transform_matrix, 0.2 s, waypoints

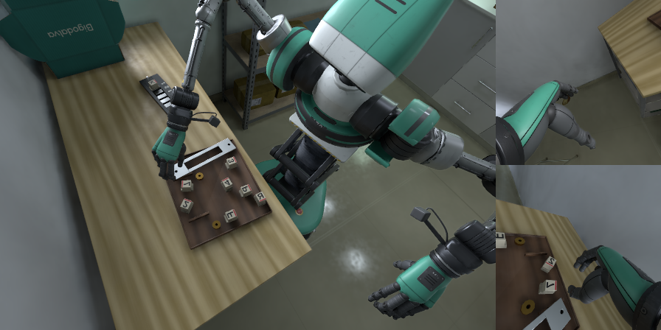R 577 -203 131, 17 8 -98, 88 43 19, 38, tips 15 20 124, 24 73 125, 6 73 125, -10 40 66, -21 39 59. L 383 418 175, 0 -1 -100, -100 1 0, 96, tips 15 12 123, 21 -106 124, 4 -106 125, -13 -107 122, -28 -104 102. Base. Camera 697 163 786, -40 -30 -86, -72 69 9
right matrix: -0.435 0.885 0.169 0.577 0.901 0.427 0.081 -0.203 0.000 0.188 -0.982 0.131; gripper: 0.038; thumb: 0.015 0.020 0.124; index: 0.024 0.073 0.125; middle: 0.006 0.073 0.125; ring: -0.010 0.040 0.066; little: -0.021 0.039 0.059
left matrix: -0.008 -1.000 0.000 0.383 -1.000 0.008 -0.007 0.418 0.007 0.000 -1.000 0.175; gripper: 0.096; thumb: 0.015 0.012 0.123; index: 0.021 -0.106 0.124; middle: 0.004 -0.106 0.125; ring: -0.013 -0.107 0.122; little: -0.028 -0.104 0.102
base: 0.000 0.000 0.000

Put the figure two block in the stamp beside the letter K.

right matrix: -0.442 0.887 0.134 0.579 0.897 0.435 0.078 -0.194 0.011 0.155 -0.988 0.129; index: 0.024 0.072 0.125; ring: -0.010 0.040 0.065
left matrix: -0.008 -1.000 0.000 0.383 -1.000 0.008 -0.006 0.416 0.006 0.000 -1.000 0.175
